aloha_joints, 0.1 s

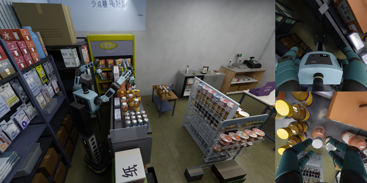R joints -21 144 26 55 -44 110 120, 460 -422 223, 2 -1 -100, 54 84 0, 41, tips 19 -29 131, 19 29 131, -19 29 131, -19 -29 131. L joints 160 3 -102 62 -22 115 -23, 286 -17 300, 0 0 -100, 0 -100 0, 112, tips 19 66 131, 19 -66 131, -19 -66 131, -19 66 131. Torso joints 931. Base. Camera -700 -1185 926, 75 43 -50, 50 -87 0
[2.794, 0.058, -1.782, 1.080, -0.391, 2.008, -0.397, 1.00, 0.019, 0.066, 0.131, 0.019, -0.066, 0.131, -0.019, -0.066, 0.131, -0.019, 0.066, 0.131, -0.365, 2.518, 0.449, 0.968, -0.775, 1.915, 2.096, 0.37, 0.019, -0.029, 0.131, 0.019, 0.029, 0.131, -0.019, 0.029, 0.131, -0.019, -0.029, 0.131, 0.931, 0.000, 0.000, 0.000]

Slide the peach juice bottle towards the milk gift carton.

[2.792, 0.056, -1.783, 1.077, -0.393, 2.009, -0.399, 1.00, 0.019, 0.066, 0.131, 0.019, -0.066, 0.131, -0.019, -0.066, 0.131, -0.019, 0.066, 0.131, -0.357, 2.511, 0.441, 0.952, -0.786, 1.924, 2.077, 0.37, 0.019, -0.029, 0.131, 0.019, 0.029, 0.131, -0.019, 0.029, 0.131, -0.019, -0.029, 0.131, 0.931, 0.000, 0.000, 0.000]
